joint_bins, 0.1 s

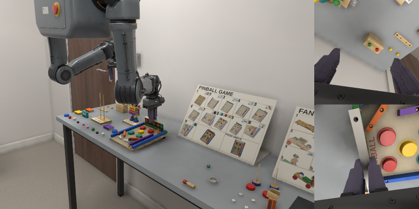R joints 3 0 -34 88 5 -86 -61, 401 -37 80, 7 0 -100, -100 0 -7, 13. L joints -3 4 4 120 4 -104 19, 434 302 251, 22 7 -97, -43 90 -3, 94. Torso joints 615. Base. Camera -486 -938 536, 68 67 -28, 71 -71 3

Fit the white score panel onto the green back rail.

128 128 128 128 128 128 128 75 128 128 128 128 128 128 128 255 128 128 128 128
